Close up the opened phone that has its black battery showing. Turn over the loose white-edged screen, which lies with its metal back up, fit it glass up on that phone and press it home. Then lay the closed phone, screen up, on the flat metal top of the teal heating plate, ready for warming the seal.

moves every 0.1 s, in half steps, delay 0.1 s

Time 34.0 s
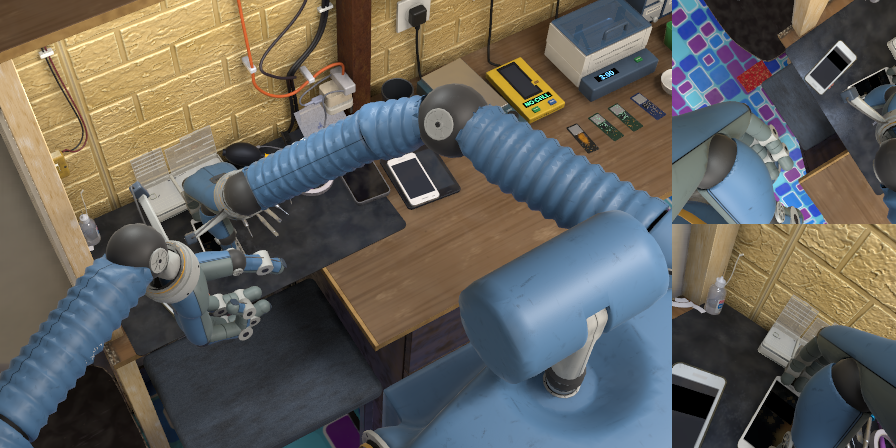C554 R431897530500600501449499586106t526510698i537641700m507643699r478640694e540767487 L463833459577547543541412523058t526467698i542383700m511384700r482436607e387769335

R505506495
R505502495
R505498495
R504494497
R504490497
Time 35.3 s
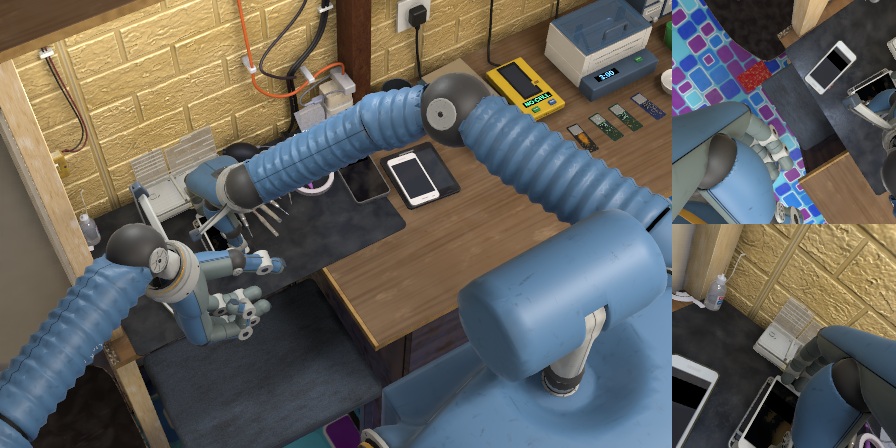C554 R434893532505600503445500584105t526511698i537642700m507643699r478640694e541762488 L462833459577547543541412523058t526467698i542383700m511384700r482436607e387769335

hold
hold
R504496499
hold
hold
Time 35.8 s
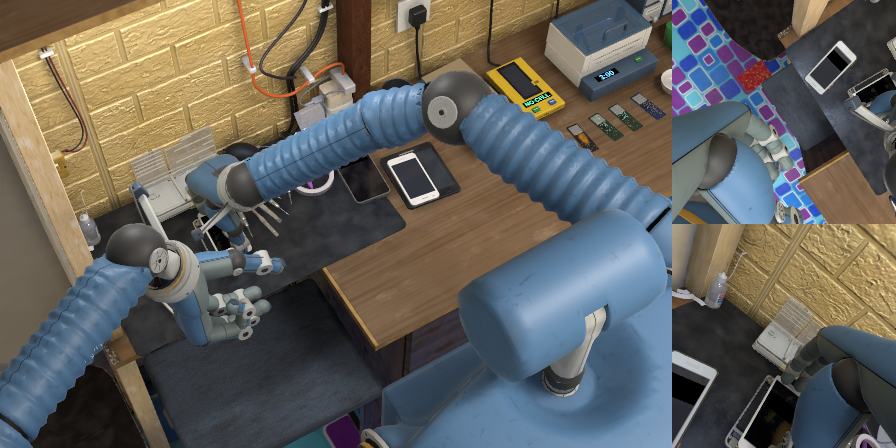C554 R435893532506600504444500583105t526511698i537642700m507643699r478640694e541761488 L462833459577547543541412523058t526467698i542383700m511384700r482436607e387769335

hold
R506496499
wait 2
R506496497
hold
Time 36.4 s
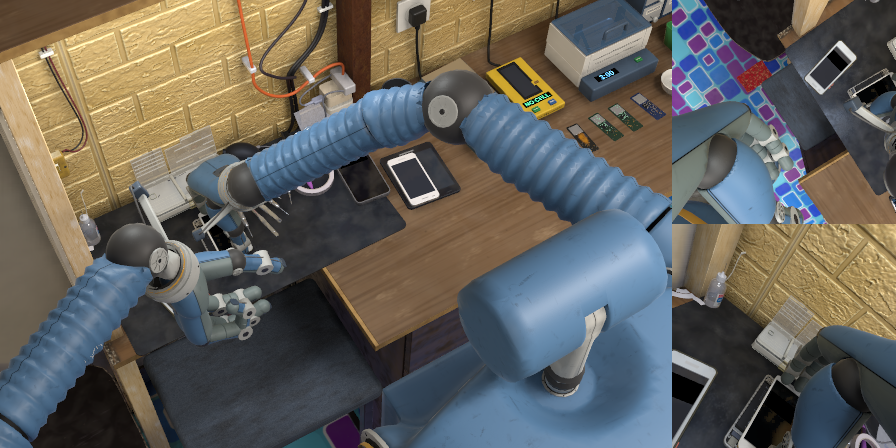C554 R436893532506600504444500583105t526511698i537642700m507643699r478640694e542761488 L462833459577547543541412523058t526467698i542383700m511384700r482436607e387769335

hold
hold
R502496498
R497498496502500500500
R495500495
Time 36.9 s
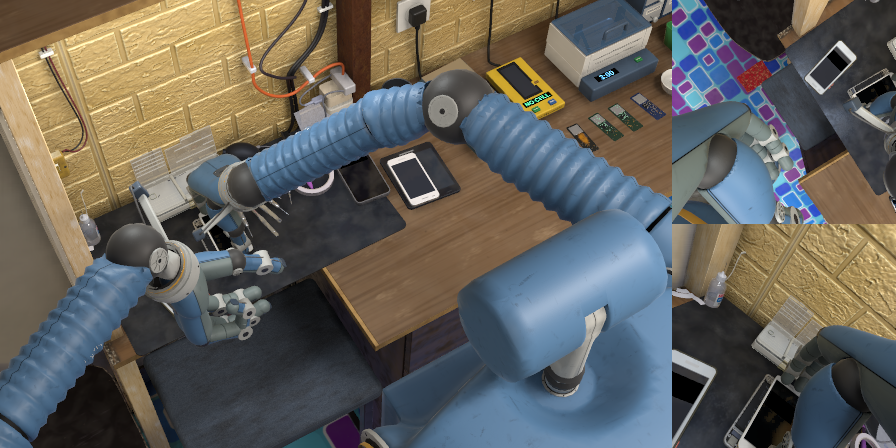C554 R436893532506600504444500583105t526511698i537642700m507643699r478640694e542761488 L462833459577547543541412523058t526467698i542383700m511384700r482436607e387769335

R493502493
R493502495504500499500
R493502495
R493504493e491538493
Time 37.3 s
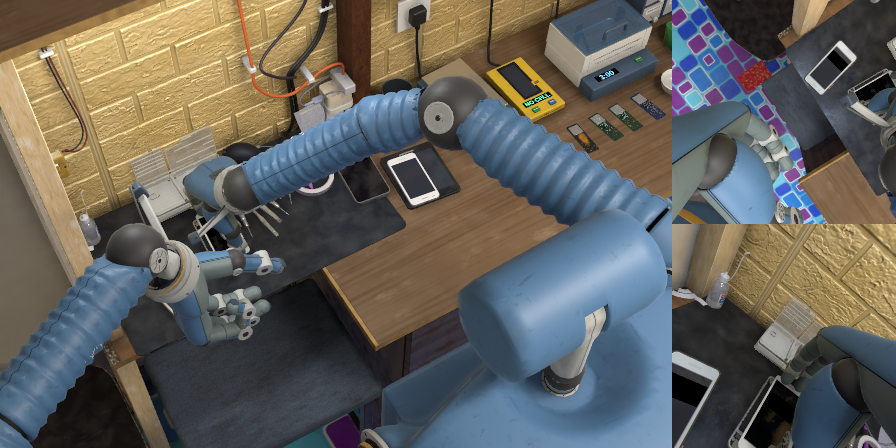C554 R434894532507600505444499583105t526511698i537642700m507643699r478640694e540763487 L462833459577547543541412523058t526467698i542383700m511384700r482436607e387769335

R493504495502500500500e496544499
R497504496e499546504
R500502498e498538502
R504502497e499536504
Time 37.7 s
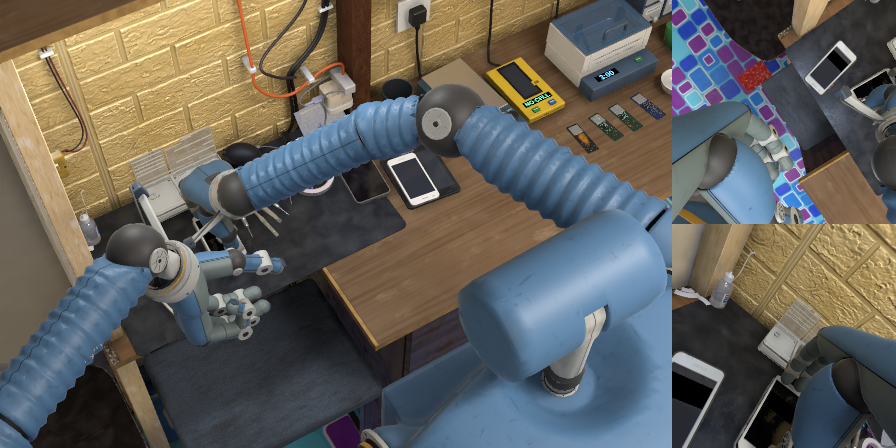C554 R432895531507600506444499583105t526511698i537642700m507643699r478640694e539766486 L462833459577547543541412523058t526467698i542383700m511384700r482436607e387769335

R504502497
R504504497
R502502498
R502502500
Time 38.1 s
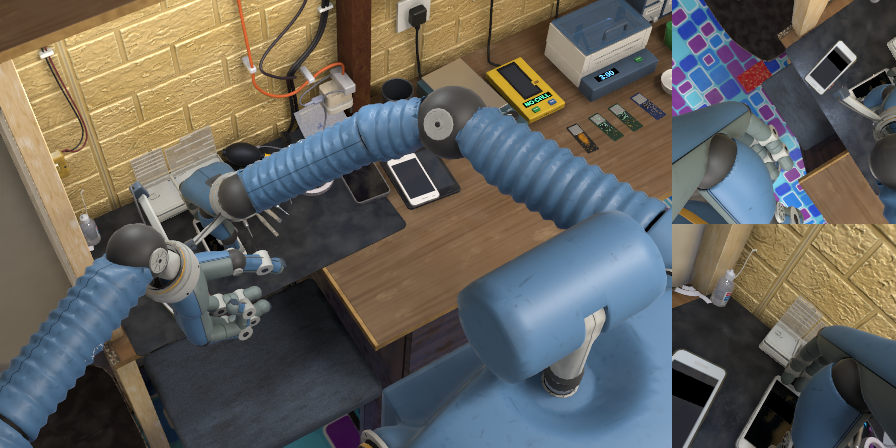C554 R432896531507600506444499583105t526511698i537642700m507643699r478640694e540768487 L462833459577547543541412523058t526467698i542383700m511384700r482436607e387770335

R504504497
R504504497
R504496499
hold
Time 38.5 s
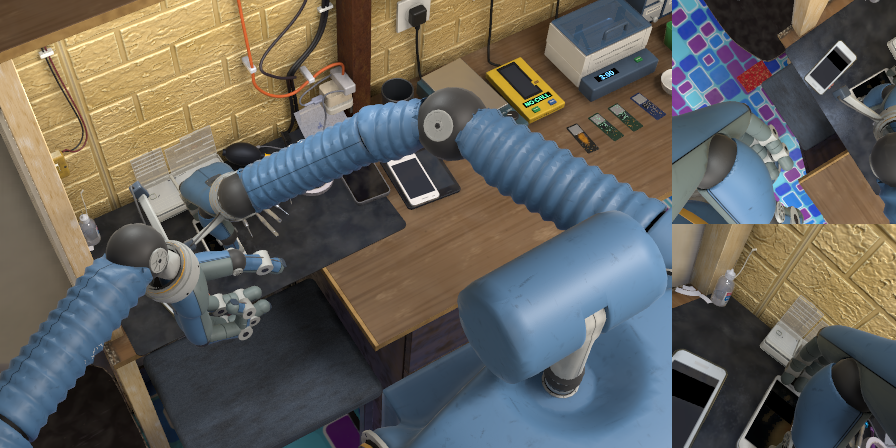C554 R432897531507600505444500583105t526511698i537642700m507643700r478640694e540769487 L462833459577547543541412523058t526467698i542383700m511384700r482436607e387770335

hold
R504496497
hold
hold
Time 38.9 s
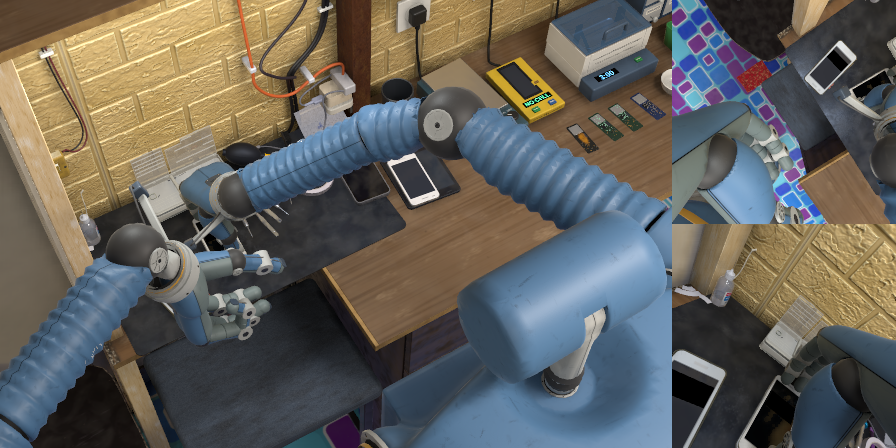C554 R432897531507600506444499583105t526511698i537642700m507643700r478640694e540769487 L462833459577547543541412523058t526467698i542383700m511384700r482436607e387770335

R502496498
R501498496
R499498496
hold
R501498496
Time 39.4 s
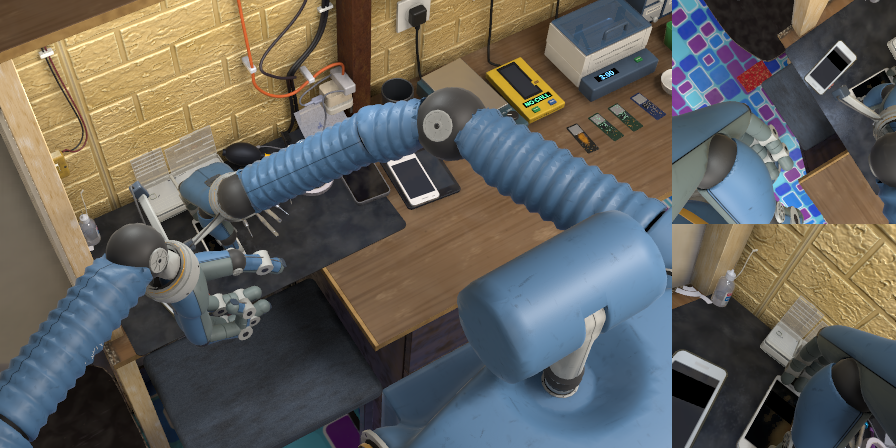C554 R432897531507600506444499583105t526511698i537642700m507643700r478640694e540769487 L462833459577547543541412523058t526467698i542383700m511384700r482436607e387770335

hold
hold
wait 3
R506498497498500502500t501506501i500497501m500498500r500502500
Rt501497501i500502501m500501500r500505500
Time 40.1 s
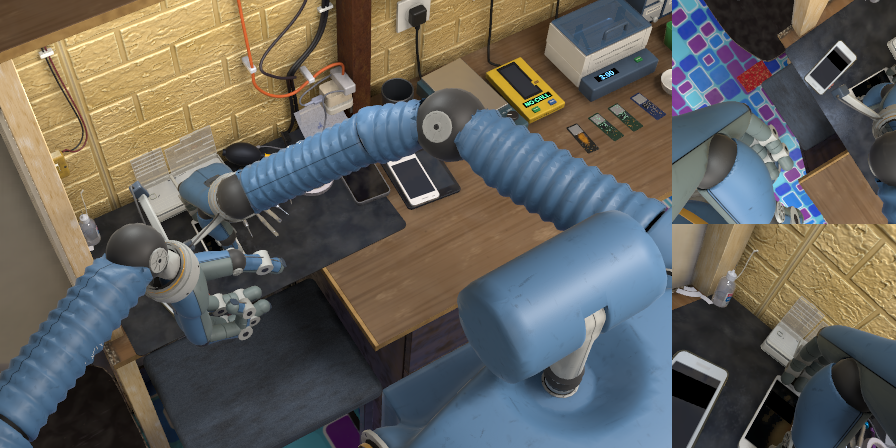C554 R432897530507600506444499583105t525511698i537642700m507644700r478640694e540769487 L462833459577547543541412523058t526467698i542383700m511384700r482436607e387770335

Rt501491500i500504500m500503500r500507500
R504498499500500502500t501490499i500505499r500506500
R506500501499502504500t501491499i500505499m500502500
R508502503497502508500t501494499i500504499
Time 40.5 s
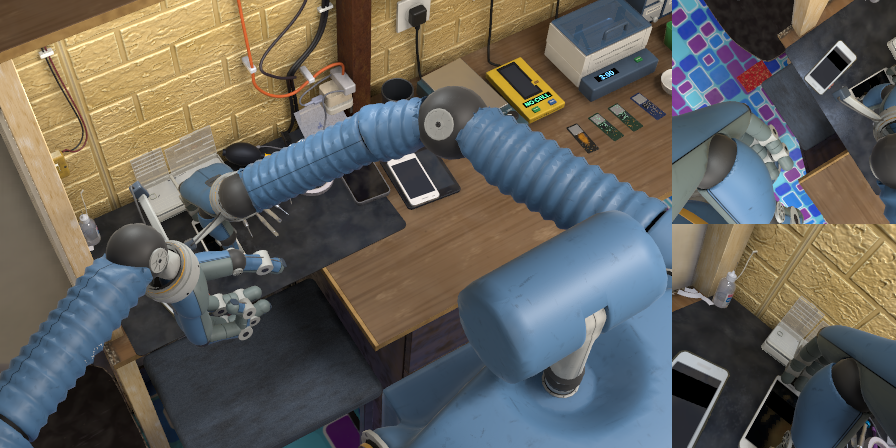C554 R432897530506600505444500583115t526505698i537645700m507646700r478647694e540769487 L462833459577547543541412523058t526467698i542383700m511384700r482436607e387770335

R508502503495500509500i500503500
R508502501495500507500
hold
Rt500501500i500499500
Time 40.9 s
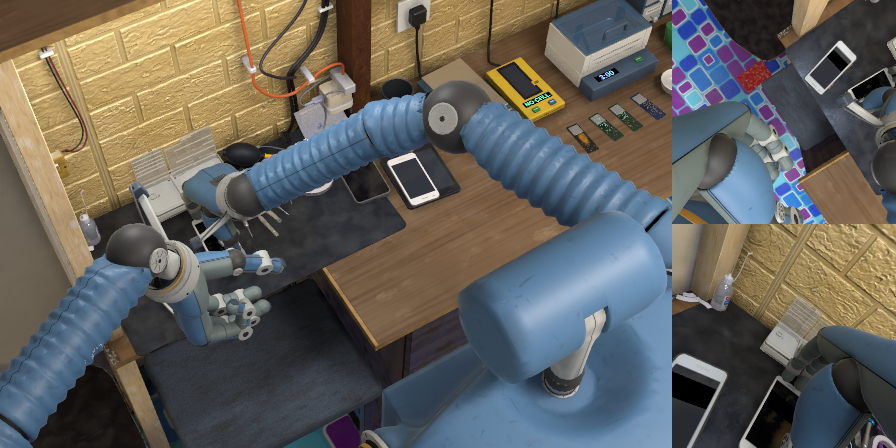C554 R432897530501600503445498583123t527499697i537649699m507647700r478648694e542768489 L463833459577547543541412523058t526467698i542383700m511384700r482436607e387770335

Rt500502500
Rt500503501i500495501m500496500r500496500
Ri500487501m500488500r500488500
Ri500487500
Rt499502500i500490500m500495500r500495500
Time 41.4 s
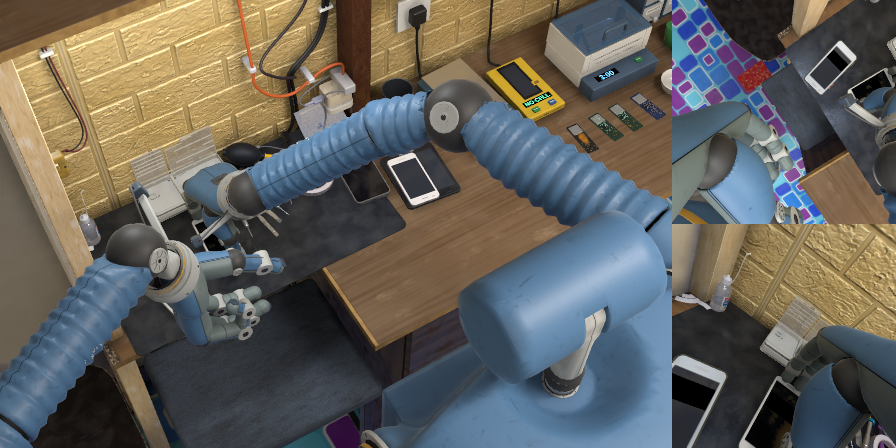C554 R432897531501600502445498583119t527499698i537645700m507644700r478642694e542768490 L462833459577547543541412523058t526467698i542383700m511384700r482436607e387770335

R507504495t500505501i500503500m500500499r500501500
R507504495t500511501i500501500m500499499
Rt500516501i500497500m500497499
Rt500515501i500495500m500495500
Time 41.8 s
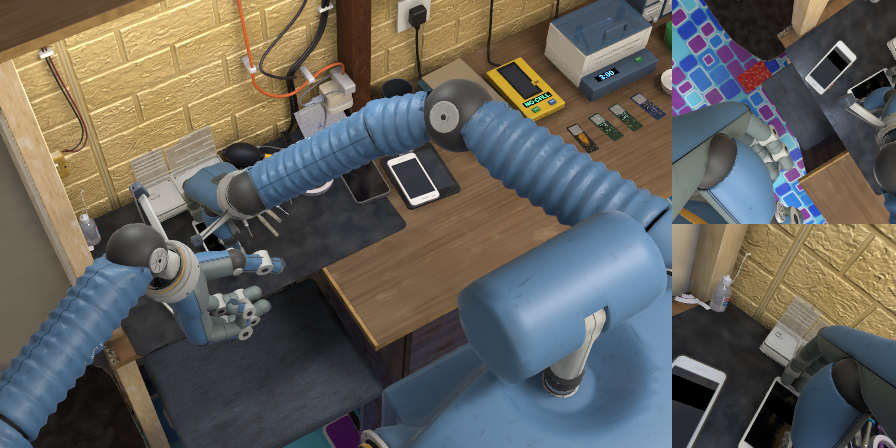C554 R432897530501600502445499583115t527501698i537641700m507643699r478638694e543767490 L462833459577547543541412523058t526467698i542383700m511384700r482436607e387770335

hold
R506508497
R505512495
hold
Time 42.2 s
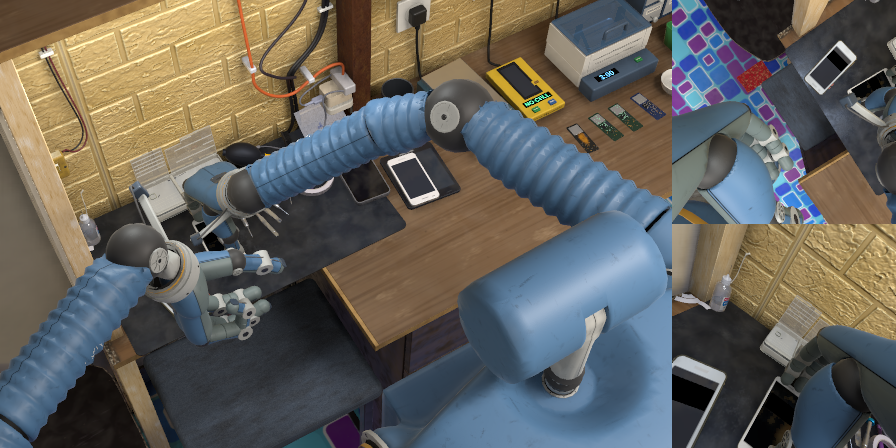C554 R432897531501600501445499583106t526510699i537641700m507643699r478638694e543768490 L462833459577547543541412523058t526467698i542383700m511384700r482436607e387770335

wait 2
R506508497
R505504495
R505498495
R505494495
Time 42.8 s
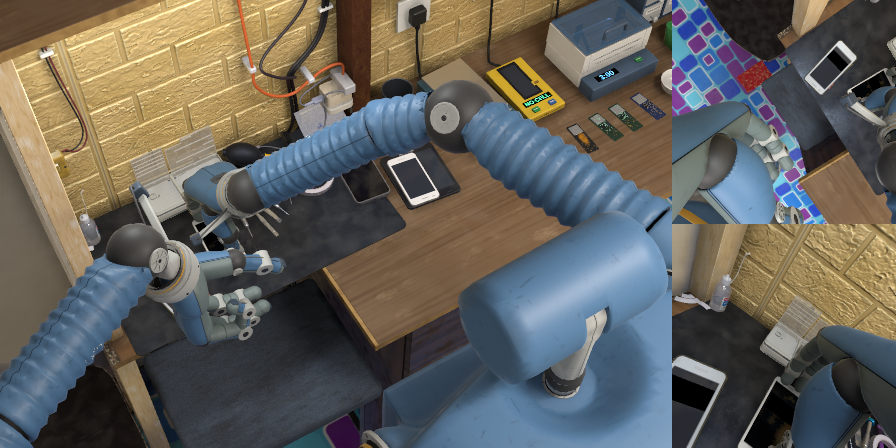C554 R432897531501600501445499583106t526509699i537640700m507643699r478638694e543768490 L462833459577547543541412523058t526467698i542383700m511384700r482436607e387770335

R506492497
R506488497
R504478497
R504470499
